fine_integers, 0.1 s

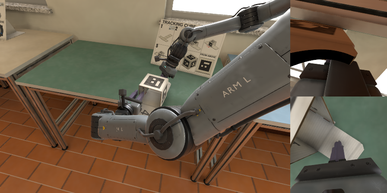R 520 -14 26, 17 37 -91, 91 -41 0, 0. L 500 165 65, 39 -92 -9, 92 40 0, 22. Base. Camera 91 550 535, 52 -55 -65, -70 -71 4
52004,-1352,2627,-24079,-15617,-5138,0,49971,16483,6469,9544,14511,-8746,2179,0,0,0

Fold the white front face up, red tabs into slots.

51968,-1692,5074,-24084,-15615,-5141,40,48923,18453,7284,9564,14364,-8443,2579,6,-1,-1
